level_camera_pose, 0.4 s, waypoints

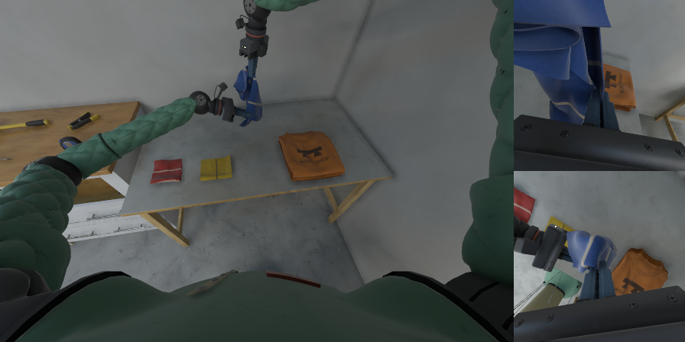R -19 313 720, -11 99 8, 58 0 81, 3. L -36 461 662, 91 37 18, 20 0 -98, 2. Base. Head 0 53. Camera 1554, 0 80 60, 100 0 0
R495578430489599508558500581003 L491615415591537518520500402002 B500500500 E500500

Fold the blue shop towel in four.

R495578430489599508558500581000 L491615415591537518519500402004
